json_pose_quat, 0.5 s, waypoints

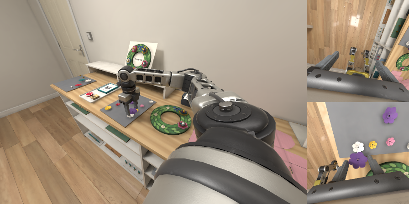R 443 -384 73, 0 0 -100, 8 -100 0, 57. L 389 106 395, 0 0 -100, 0 -100 0, 110. Base. Head -56 35. Camera 89 -73 447, 46 -68 -57, -83 -56 0
{"right": {"position": [0.443, -0.384, 0.073], "rotation": [0.000, 0.999, 0.040, -0.001], "gripper": 0.057}, "left": {"position": [0.389, 0.106, 0.395], "rotation": [0.001, 1.000, 0.000, 0.000], "gripper": 0.110}, "base": [0.000, 0.000, 0.000], "head": [-0.977, 0.612]}

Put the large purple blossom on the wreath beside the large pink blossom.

{"right": {"position": [0.287, -0.428, 0.079], "rotation": [-0.001, 0.969, -0.249, 0.000], "gripper": 0.055}, "head": [-0.976, 0.612]}
